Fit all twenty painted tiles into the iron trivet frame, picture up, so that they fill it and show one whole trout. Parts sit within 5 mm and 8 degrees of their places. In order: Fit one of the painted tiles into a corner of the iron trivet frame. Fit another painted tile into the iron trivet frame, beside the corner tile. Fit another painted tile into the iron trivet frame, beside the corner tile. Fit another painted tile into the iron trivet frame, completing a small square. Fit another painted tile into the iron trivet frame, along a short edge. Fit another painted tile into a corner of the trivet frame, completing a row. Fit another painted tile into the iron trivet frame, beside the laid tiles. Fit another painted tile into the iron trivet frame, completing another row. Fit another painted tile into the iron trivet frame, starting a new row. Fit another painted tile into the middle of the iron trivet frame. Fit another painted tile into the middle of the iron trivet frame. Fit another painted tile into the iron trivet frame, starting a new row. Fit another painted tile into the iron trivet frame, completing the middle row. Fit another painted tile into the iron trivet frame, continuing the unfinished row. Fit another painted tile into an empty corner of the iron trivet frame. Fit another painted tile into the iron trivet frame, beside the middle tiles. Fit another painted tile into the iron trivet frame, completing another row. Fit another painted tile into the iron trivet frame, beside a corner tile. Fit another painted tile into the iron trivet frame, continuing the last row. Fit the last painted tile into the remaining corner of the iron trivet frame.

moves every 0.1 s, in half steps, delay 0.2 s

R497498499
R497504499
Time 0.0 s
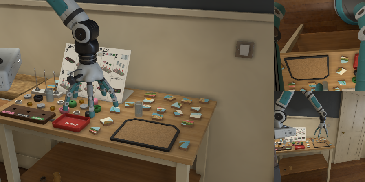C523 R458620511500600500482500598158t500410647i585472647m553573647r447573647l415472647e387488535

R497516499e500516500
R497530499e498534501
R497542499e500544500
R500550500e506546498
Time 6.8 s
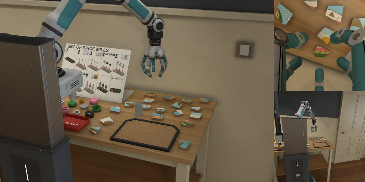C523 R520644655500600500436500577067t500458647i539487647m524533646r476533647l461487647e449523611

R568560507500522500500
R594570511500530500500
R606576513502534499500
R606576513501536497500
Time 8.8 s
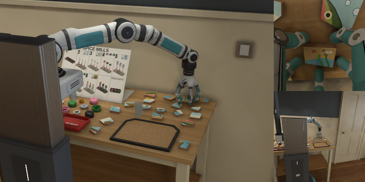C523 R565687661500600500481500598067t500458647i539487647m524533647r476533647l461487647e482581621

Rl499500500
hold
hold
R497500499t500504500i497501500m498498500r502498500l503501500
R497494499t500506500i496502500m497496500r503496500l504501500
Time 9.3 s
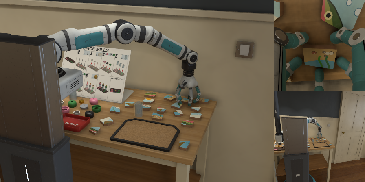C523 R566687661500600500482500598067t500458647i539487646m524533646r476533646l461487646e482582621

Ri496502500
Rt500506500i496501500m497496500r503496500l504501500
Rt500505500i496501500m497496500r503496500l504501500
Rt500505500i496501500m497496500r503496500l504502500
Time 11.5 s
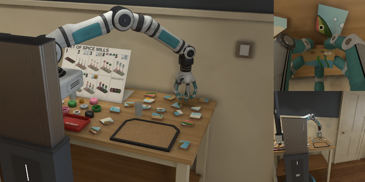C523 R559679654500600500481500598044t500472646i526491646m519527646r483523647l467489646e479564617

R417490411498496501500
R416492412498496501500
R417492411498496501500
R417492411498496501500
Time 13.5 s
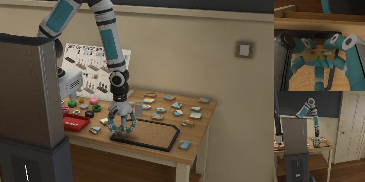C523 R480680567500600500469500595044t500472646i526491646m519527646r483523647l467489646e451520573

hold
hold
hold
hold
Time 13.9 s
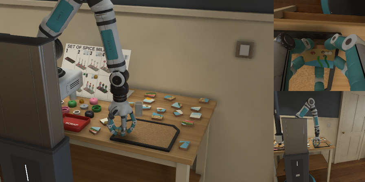C523 R480680567500600500469500595044t500472646i526491646m519527646r483523647l467489646e451520573

hold
R498504501500504500500
R498508501500506500500
R498512501500504500500
R498516501
R500514500i493506497l511505496
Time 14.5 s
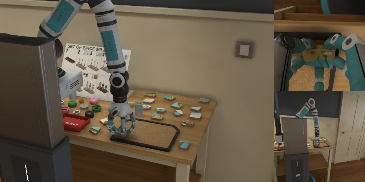C523 R480682567500600500472500596044t500472646i526491646m519527646r483523647l467489646e453522573

R500510500
R497504499
R493500497
hold
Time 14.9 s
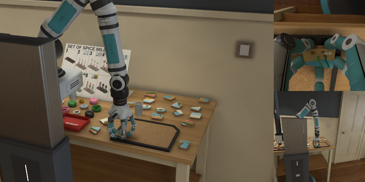C523 R480685567500600500472500596044t500472646i527492646m519527646r483523647l467490646e455523572

hold
R498500501
hold
Rt500505498i494504498m493493497r507492496l508503497
Rt500502499i498501499m498498499r502497498l503501499
Rt500499500i501500500m500501500r500501500l499500500
hold
Rt500499500i501500500m500501500r500501500
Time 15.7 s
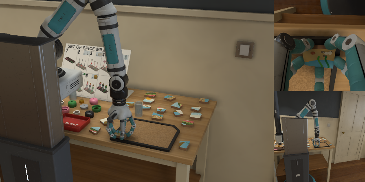C523 R479685567500600500472500596046t500472646i527491646m520528646r482524647l466489646e455523572

Rt500499500i501500500m501501500l499500500
Rt500496500i503499500m502503500r499502500l497499500
Rt500490500i509497500m505506500r495507499l493497500
Rt500486500i513496500m507509500r494508499l492497500
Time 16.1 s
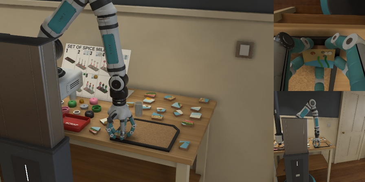C523 R479685567499600500472500596049t500470646i528491646m521529646r481526647l464489646e455523572

Rt500487500i509497500m507509500r495506500l495498500
Ri506498500m506507500l499499500
Rt500500501m501501500l501500500
Rt500504500i500500501m498497500l502501500
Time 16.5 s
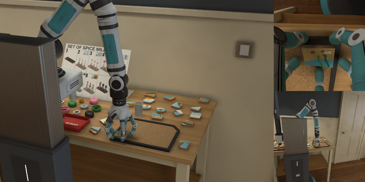C523 R479685567500600500472500596073t500455646i539487646m528538646r476533647l458486646e455523572

Rt500504500m496495500l503501500
Rt500502500
Rm498497500
hold
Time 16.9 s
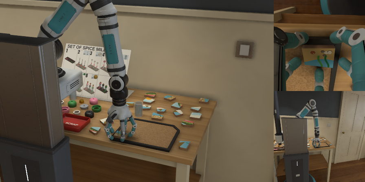C523 R479685567500600500472500596068t500458646i540487647m526535646r476533647l460487646e455523572

hold
R498488501t500499500i501500499m500501500r499501500l499500500
R499472503
R500452510499502498500r499501500
R498438526500506500500t500499500i501500500
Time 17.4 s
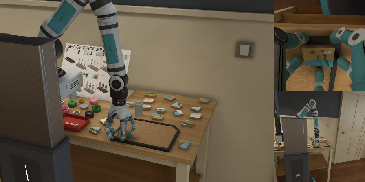C523 R479683567499600500472500596068t500458647i539487647m525534646r475534647l461487646e452521573

R501438558500512500500
R503446590500516500500
R505450610500518500500
R505452620501520502500
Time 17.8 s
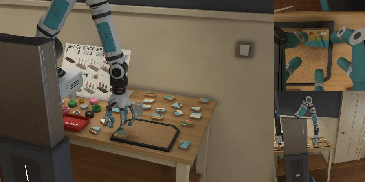C523 R479670576500600500478500598069t500457647i540487646m525535646r475534647l460487646e439513582

R501452623503522501500
R500452624503522501500
R497452623503520501500
R493452624503520501500
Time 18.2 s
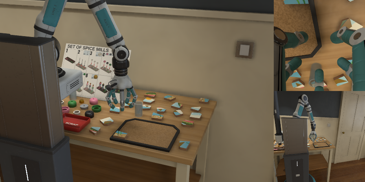C523 R480659602500600499494501600069t500457647i540487646m525535646r475534647l460487646e428509591

R490450623503520501500
R484452622501520502500
R477452622501520502500
R470452620503520501500
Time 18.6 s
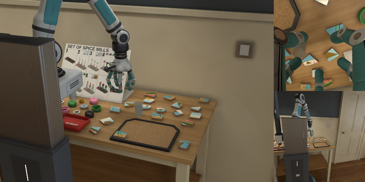C523 R478649630500600499510501600069t500457647i540487646m525535646r475534647l460487646e422508596

R463452615503520501500
R453452612503518501500
R442454607503518501500
R434454601503518501500
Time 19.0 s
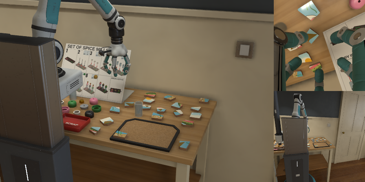C523 R470638656500600499525501597069t500457647i540487646m525535646r475534647l460487646e418508601

R423452594501516502500
R413454586501514502500
R405456577503514501500
R400458571503514501500
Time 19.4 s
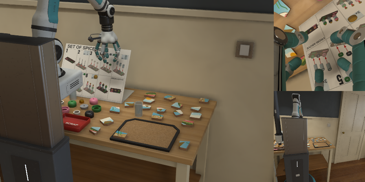C523 R454628678501600499537501593069t500457647i540487646m525535646r475534647l460487646e413508604

R396472561501512502500
R392488552501510502500
R389496547501508502500
R386500542501508502500
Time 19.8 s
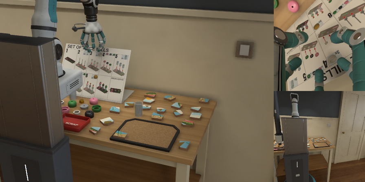C523 R431621693501600499546500589069t500457647i540487646m525535646r475534647l460487646e408509607

R384504536501508502500
R384510533501506502500
R384530529501506502500
R383552527
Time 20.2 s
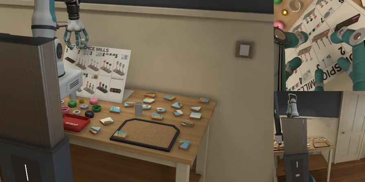C523 R409621701501600500551500586069t500457647i540487646m525535646r475534647l460487646e404510612

R384572526502504503500
R388584523502504503500
R410588518501502502500
R435588511501502502500
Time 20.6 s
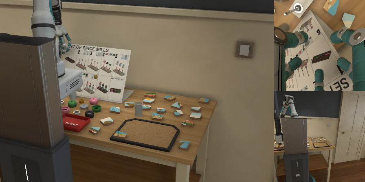C523 R379634708501600500554500584069t500457647i540487646m525535646r475534647l460487646e393517626

R467588505
R490588500
R502586499
R503586498
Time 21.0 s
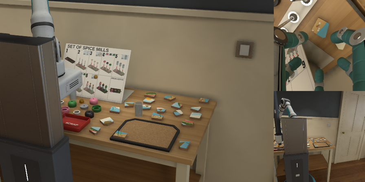C523 R367654711501600500555500583069t500457647i540487646m525535646r475534647l460487646e387525638

R503582498
R501576497
R501554497
R502532496
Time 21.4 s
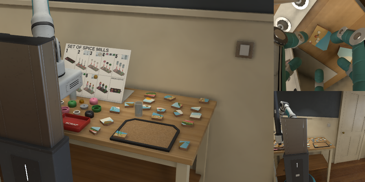C523 R367673711501600500555500583069t500457647i540487646m525535646r475534647l460487646e385535647

R502514496
hold
hold
hold
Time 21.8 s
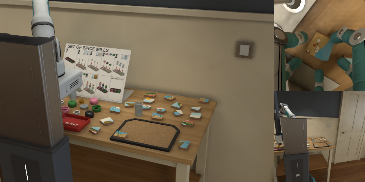C523 R367680711500600500555500583069t500457647i540487646m525535646r475534647l460487646e384537649

hold
hold
R502496496
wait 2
R502498496
hold
R501500497t500502500i499500500m500499500r502498500l501500500
R501516497t500505500i496501500m498496500r503496500l505501500
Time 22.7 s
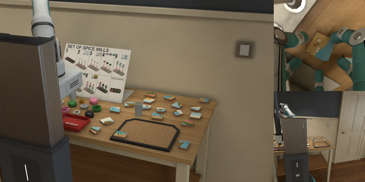C523 R367679711500600500555500583069t500457647i540487646m525535646r475534647l460487646e384537649

R502532496r503496500
R502532496t500505500i496501500m498497500r503496500l504501500
R501524497t500505500i496501500m497497500r503496500l504502500
R501512497t500505500i496501500m497497500r503496500l504502500
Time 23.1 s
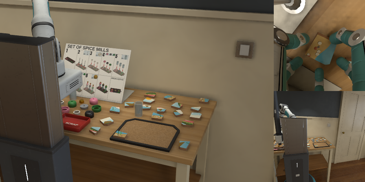C523 R367684710500600500555500583061t500462647i537488646m523532646r477531647l464488646e383540652

Rt500505500i496501500m498497500r503496500l504502500
Rt500505500i501500500m501500500r501500500l500499500
Rt500505500r500500499l499500500
Rt500505500m500501500
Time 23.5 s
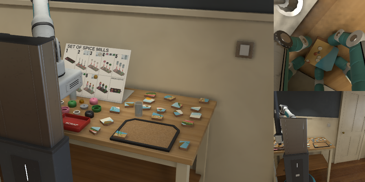C523 R367687710500600500555500583053t500468647i535488647m522530647r479528647l466489647e383541652

Rt500505500
Rt500501499i497501499m498498499r503497499l504501499
Rt500503498i492503498m495493497r506492497l509503497
Rt500506496i488504496m492488495r509489495l513504495
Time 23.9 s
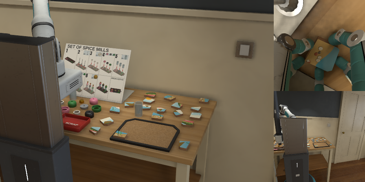C523 R367687710500600500555500583051t500472647i536488646m522531647r479529647l465489647e383541652

Rt500508497
Rt500507497
Ri489505496m492490496
hold
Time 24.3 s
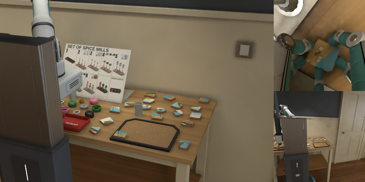C523 R367687710500600500555500583048t500474646i534489646m522529646r480526646l469489646e383542652

hold
R502496499
R502494499
R501484497r508492496l509505496
R501470497
R501448497
R501428497
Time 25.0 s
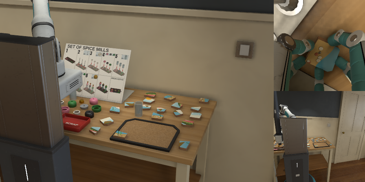C523 R367685710500600500555500583048t500474646i534489646m522529646r481526646l468490646e384539651

R501416497
R502412499
R502410499
R504410495
